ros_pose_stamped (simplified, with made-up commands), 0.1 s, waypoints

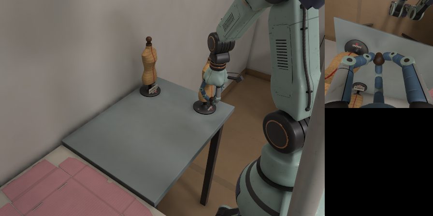R 263 -224 955, 0 -3 -100, 37 93 -3, 20, tips 0 -18 146, 16 9 146, -16 9 146. Base. Camera 37 634 1576, 37 -70 -61, -88 -48 1
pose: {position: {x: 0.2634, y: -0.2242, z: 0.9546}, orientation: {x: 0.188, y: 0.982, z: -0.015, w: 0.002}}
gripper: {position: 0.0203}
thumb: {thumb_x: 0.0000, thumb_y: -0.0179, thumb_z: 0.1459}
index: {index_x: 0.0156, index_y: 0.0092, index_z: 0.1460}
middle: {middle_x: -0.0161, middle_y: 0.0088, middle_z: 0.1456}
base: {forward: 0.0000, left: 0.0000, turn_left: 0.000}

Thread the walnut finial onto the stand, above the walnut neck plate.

pose: {position: {x: 0.2702, y: -0.2469, z: 1.0418}, orientation: {x: 0.047, y: 0.999, z: -0.014, w: 0.003}}
gripper: {position: 0.0055}
thumb: {thumb_x: 0.0000, thumb_y: -0.0048, thumb_z: 0.1392}
index: {index_x: -0.0018, index_y: -0.0013, index_z: 0.1351}
middle: {middle_x: 0.0012, middle_y: -0.0003, middle_z: 0.1356}
base: {forward: -0.0004, left: 0.0001, turn_left: 0.000}
